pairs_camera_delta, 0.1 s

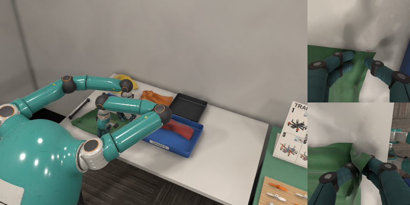R -253 181 1549, -5 77 64, -42 56 -71, 0, tips 0 -3 146, 12 1 146, -12 4 147. L -153 94 1676, -4 77 64, 91 30 -30, 19, tips 0 19 145, 12 -17 146, -12 -18 146. Base. Camera 1163, 5 -77 -64

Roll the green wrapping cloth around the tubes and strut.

R: position x=+0 y=+0 z=+0 rotation rx=+0.1 ry=+0.0 rz=+0.0 grip=+1 thumb thumb_x=+0 thumb_y=+26 thumb_z=-17 index index_x=+0 index_y=-20 index_z=-11 middle middle_x=+0 middle_y=-22 middle_z=-12 | L: position x=-3 y=+1 z=+3 rotation rx=-0.2 ry=+0.0 rz=+0.1 grip=-7 thumb thumb_x=+0 thumb_y=-4 thumb_z=+0 index index_x=+0 index_y=+4 index_z=+0 middle middle_x=+0 middle_y=+4 middle_z=+0 | base forward=+0 left=+0 turn_left=+0.0
